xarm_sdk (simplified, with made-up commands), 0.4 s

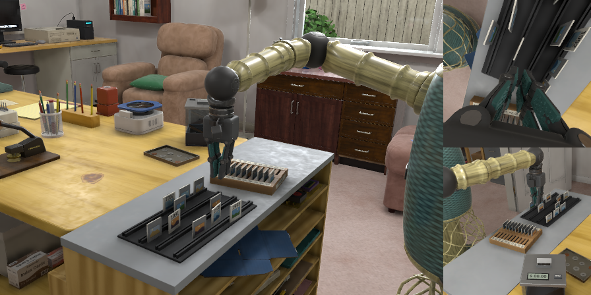R 645 134 106, -1 -1 -100, 100 5 -1, 10. Camera 123 1116 550, 44 -84 -32, -88 -48 3
arm.set_servo_cartesian([645.1, 133.5, 106.2, -179.5, 0.3, 93.0])
arm.set_gripper_position(76)

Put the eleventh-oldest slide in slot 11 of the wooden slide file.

arm.set_servo_cartesian([602.2, 219.2, 85.9, -179.7, -0.3, 92.2])
